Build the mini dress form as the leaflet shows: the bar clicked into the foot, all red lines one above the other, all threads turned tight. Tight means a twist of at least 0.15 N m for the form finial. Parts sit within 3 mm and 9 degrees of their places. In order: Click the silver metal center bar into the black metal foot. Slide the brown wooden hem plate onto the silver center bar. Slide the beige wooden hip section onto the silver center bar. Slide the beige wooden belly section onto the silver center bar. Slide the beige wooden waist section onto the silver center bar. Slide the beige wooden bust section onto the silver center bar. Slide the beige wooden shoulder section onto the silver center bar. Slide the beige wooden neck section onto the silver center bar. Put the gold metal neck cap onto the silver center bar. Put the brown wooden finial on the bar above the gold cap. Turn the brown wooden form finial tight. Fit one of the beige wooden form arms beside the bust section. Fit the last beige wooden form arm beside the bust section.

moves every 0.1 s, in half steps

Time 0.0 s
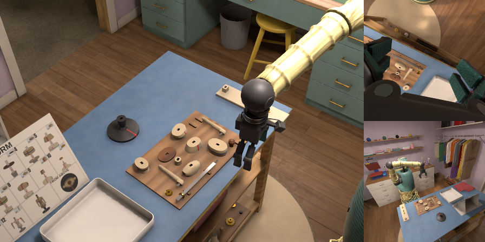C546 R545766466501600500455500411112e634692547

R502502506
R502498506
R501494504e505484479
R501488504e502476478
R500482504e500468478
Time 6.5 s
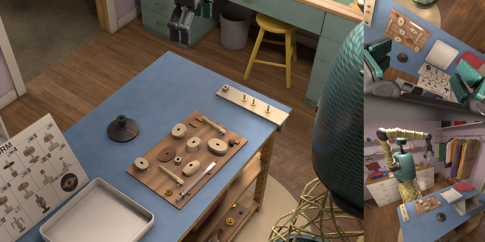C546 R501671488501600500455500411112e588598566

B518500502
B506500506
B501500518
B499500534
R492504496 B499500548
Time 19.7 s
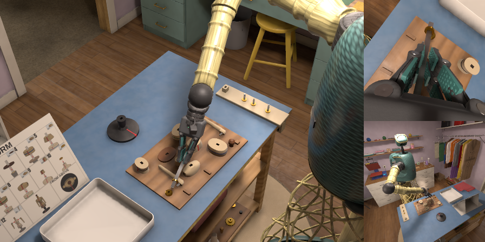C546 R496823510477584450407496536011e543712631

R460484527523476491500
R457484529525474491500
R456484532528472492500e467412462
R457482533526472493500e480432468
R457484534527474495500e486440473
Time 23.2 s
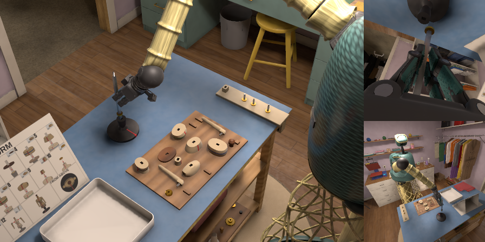C546 R438797558446577533447499415011e516661591

R497510537
R496508528
R497506514
hold
hold
R498510501
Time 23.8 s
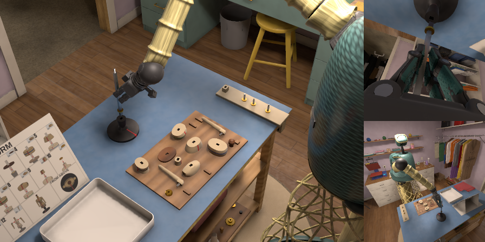C546 R437798563446577533447499415011e518662594

R498518501
R498520501
R498520501
R497518499
R496516500e517494520
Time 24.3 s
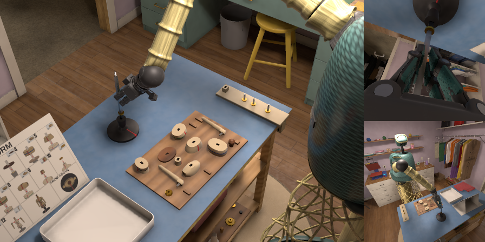C546 R438803564446577533447499415011e516665594

R496514500
R498514501
hold
R498512501
hold
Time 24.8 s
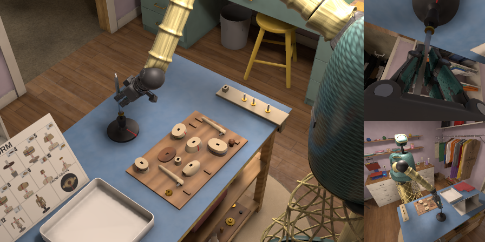C546 R438804564445576534447499415011e516666594

hold
R498504501
R497498502
R496500500
R496506500
R496512500501500502500
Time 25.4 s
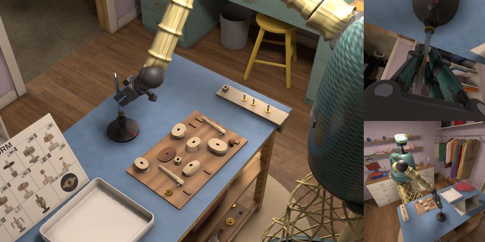C546 R437804564446577533447499415011e516666594

R496514500
hold
hold
R497510502
R497506502
R497500502
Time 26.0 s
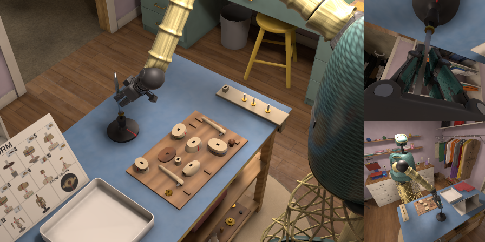C546 R437804564445576534447499415011e516666594

R496498500
R497500499
R497506499501500502500
R497512499
R496516500
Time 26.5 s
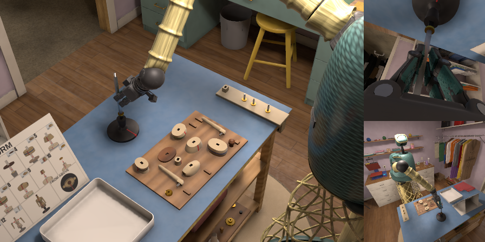C546 R437804564444576534447499415011e516666594

hold
hold
R497510502
R497506502
R498500501
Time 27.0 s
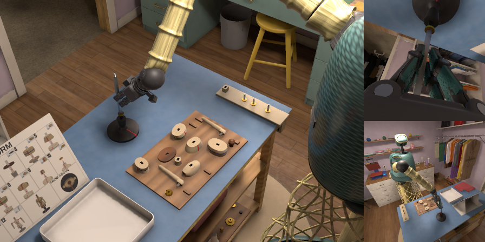C546 R437804564444576534447499415011e516666594

R498498501
R496500500501500502500
R496506500
R497514499
R497516499e517494520
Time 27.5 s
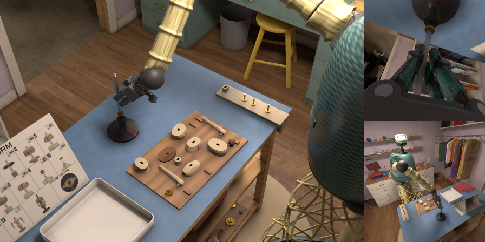C546 R437804564444575534447499415011e516667594

hold
R498504501
hold
hold
R497512499
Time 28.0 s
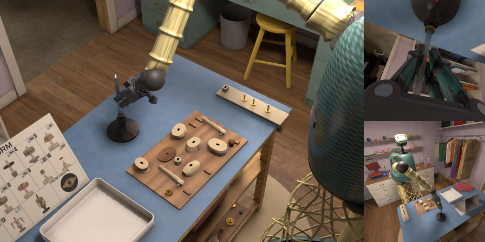C546 R437805564444575534447499415011e516668595

R497520499
R497524499
R498522501
R498518501
R497514499
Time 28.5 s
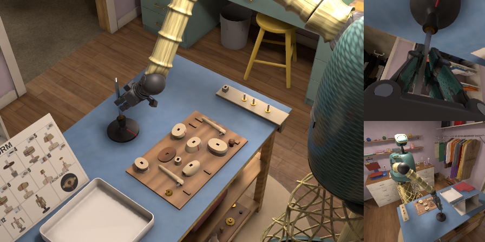C546 R437810564444575534447499415011e514672594

R497516499
R497522499
R497526502
R498530501
hold
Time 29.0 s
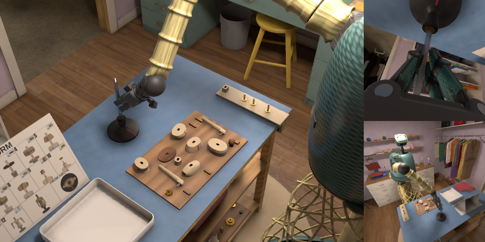C546 R437810564442574535447499415012e513673594

hold
R500522500
R500514500
R500506500
R500500500
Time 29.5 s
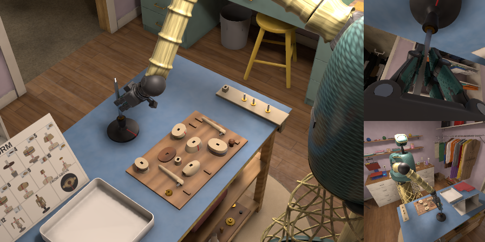C546 R437810564443574535447499415011e514672594

hold
hold
R500500500500500500524
hold
hold
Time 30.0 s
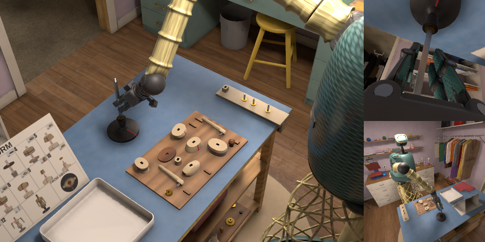C546 R437809564443575534447499415036e514671594

hold
R501500494
R515490486e527468521
R530480477499502498500e530462522
R544474468494508494500e532452518
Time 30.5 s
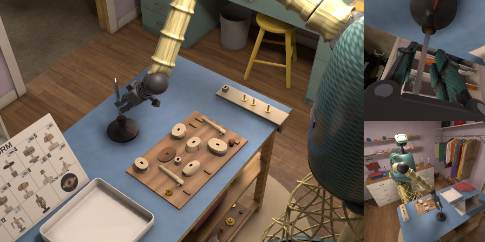C546 R441807561444575534447499415036e516669595

R544482468489514490534e529454513
R537498472486522485500e523464511
R529514478481528481500
R519520481478530480500
R517522485478528480500
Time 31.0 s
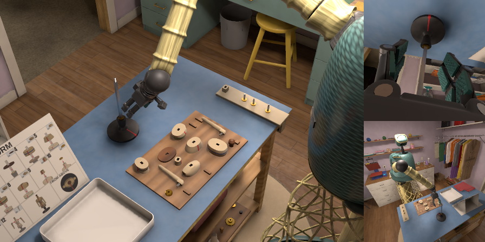C546 R451805554461586532430495429070e517665595

R517520485478528480500
R517520485480528482500
R517520485478528483500
R515520486476528484500
R515520486475530487500
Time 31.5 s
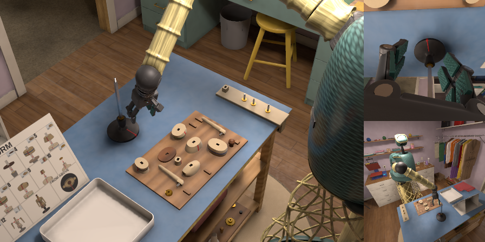C546 R457810550483596521413496450070e518670599

R517520485477528489500
R517520485475528490500
R514520484473528491500
R515520486473528491500
R515520486472528494500
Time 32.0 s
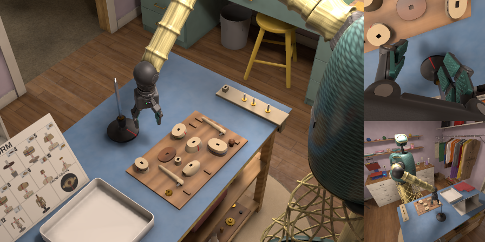C546 R462814546496600501403496476070e522678608

R515520486474528495500
R514520484473528498500
R514520484471528499500
R515520486472528501500
R515518486473528502500
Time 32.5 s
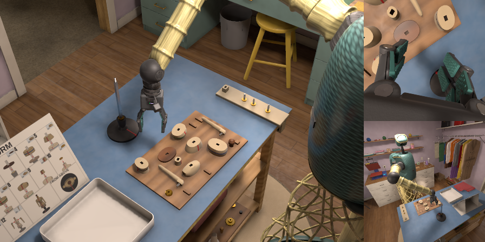C546 R466818542495597477400496504070e530687619

R517520485473528502500
R514520484473528505500
R513520487471528506500
R513518487472526508500
R513518487473528510500
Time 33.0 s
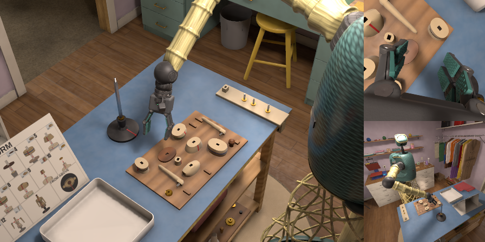C546 R471822537483588457405497531070e540696629

R511520491477528512500e545500531
R509518492479526511500e554510537
R512516488477522509500e565532544
R512514488479520508500e578558550
R508512490483516506500
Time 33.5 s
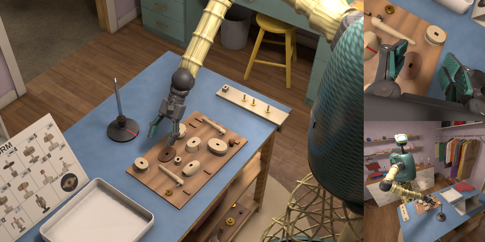C546 R475826533464576446415497553070e548704634

R506512494485516507500
R507512496485516507500e606594550
R507510500487514506500
R504508500490510506500
R500508500493506504500
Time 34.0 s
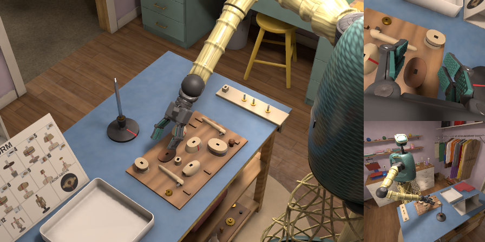C546 R477828532453568443423500564070e563724642

hold
hold
hold
R500520500500502500500
R503538498500504500500
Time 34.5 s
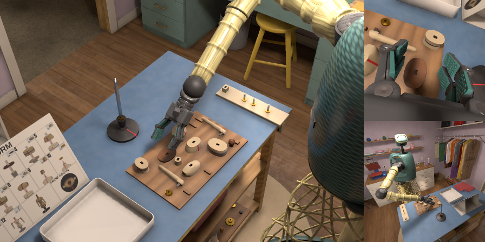C546 R478829532451566443424500565070e565727642

R503552498
R500554500500502500500
R499548498
R497536499
R497520499
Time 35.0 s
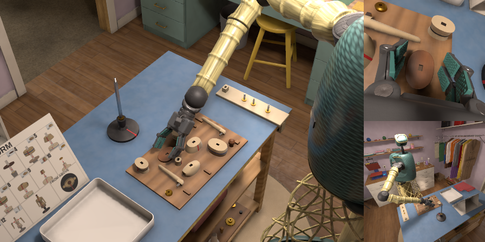C546 R478840531450566444425500566070e566737640

R498510501
hold
R498504501499500498460
R498504501499500498460
R497504499502500499460
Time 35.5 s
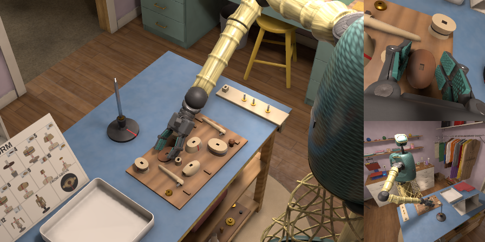C546 R478841531451566444425500566057e566737640

R497506499502500499490
R497506499500500500490
R497506499500500500490
hold
hold
hold
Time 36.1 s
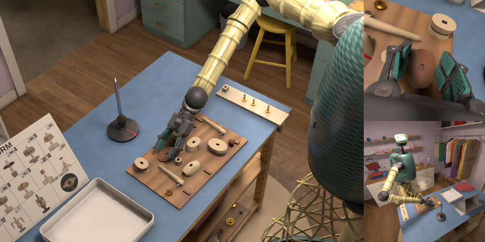C546 R478841531451567444425500566057e566737640

hold
R497490499
R497472502
R494452506
R490438511
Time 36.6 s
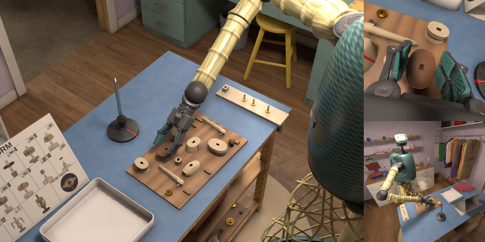C546 R478833532450567445425500567057e566733642

R482436528500496500500e535434526
R474438542e536430525
R473444547499496498500e534430521
R472450546501496497500e539440521
R470454547502496499500e545458519
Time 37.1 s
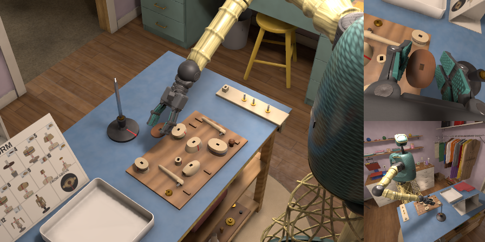C546 R472817543452567443423500564057e567715645

R469448549500494500500e564482524
R467436560499494498500e582492529
R464428567499494498500
R461428566500492500500
R461428566500494500500
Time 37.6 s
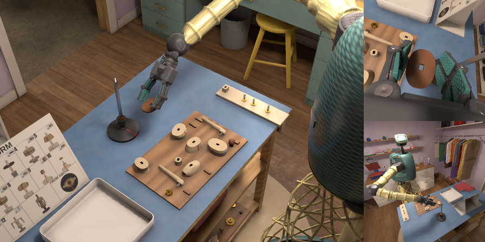C546 R463798559456567440420500559057e578713649

R461428566500494500500
R461428566500494500500
R461428566500494500500
R460428565500494500500
R460428565500494500500
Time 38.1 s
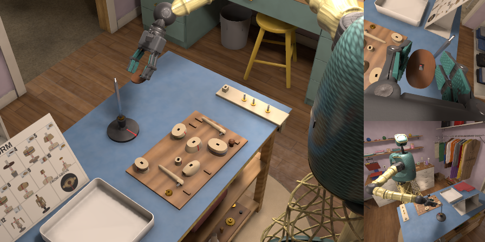C546 R453777576459566437416500555057e581710650

R464432560
R469442552502496499500
R476456541
R480470529500498500500
R486484516
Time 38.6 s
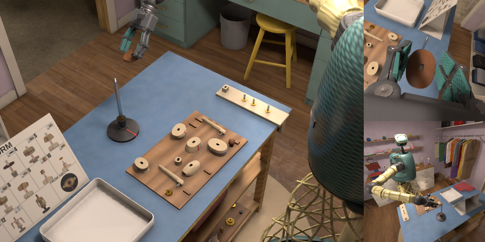C546 R447764588461567436415500552057e580706649

hold
hold
R496504498
R488508488
R480510475
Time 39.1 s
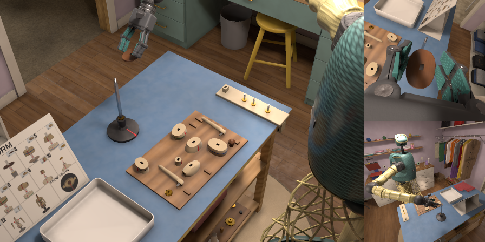C546 R446764586461566436415500552057e579706649

R470514460
R464516449
R460518443
R461518444
R462516446
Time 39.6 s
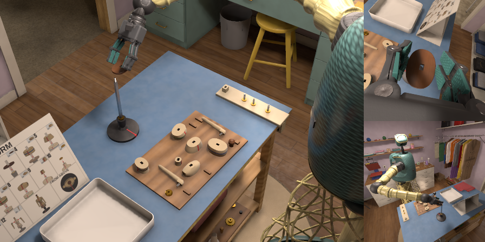C546 R437768572461567436415500552057e567706645

R465514451
R473516465
R485520479
R491522494
R494524499
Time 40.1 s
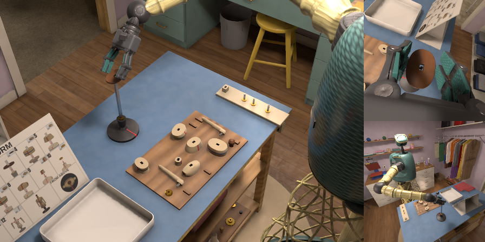C546 R433772566461567436415500552057e560707641

R496526500
R497524499
R497514499
R497506502
hold
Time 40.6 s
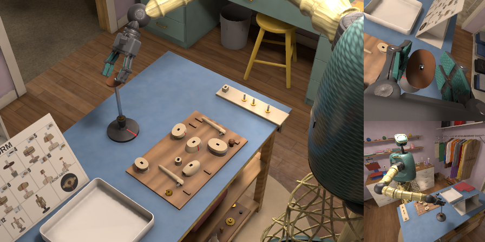C546 R433775565461567436415500552057e559709641

hold
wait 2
R494508499
R494512499
R494516499
R496516500
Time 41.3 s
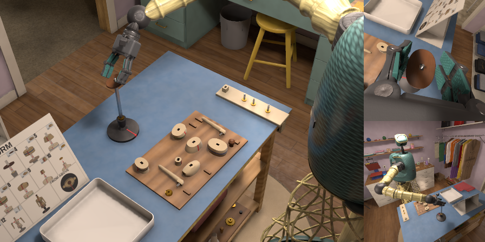C546 R432777565461567436415500552057e559709641

hold
hold
hold
R496522500
R496542500
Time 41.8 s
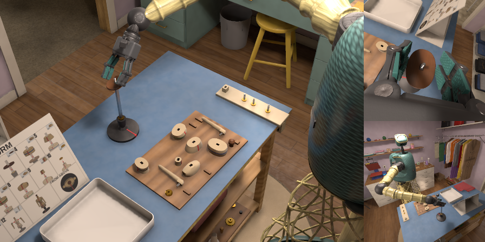C546 R432780565461567436415500552057e558710641

R496562500
R497574502
R497580502
R497580499
R497582499500500500500
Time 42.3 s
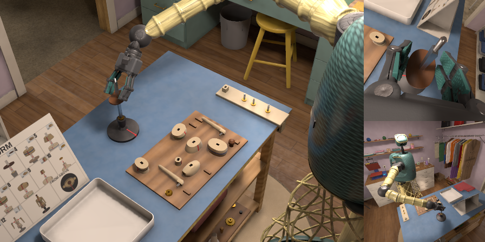C546 R432799565461566436415500552057e556719639

R497582502
R497582502
R496580500
R497572499
R498558501
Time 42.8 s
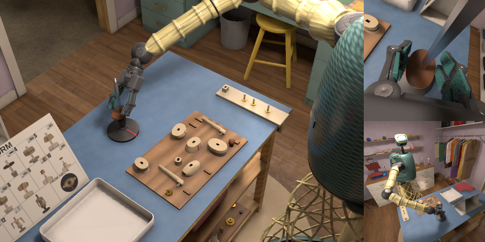C546 R432819565461566436415500552057e553730635

R498542501
R497528502
R496514500
hold
hold
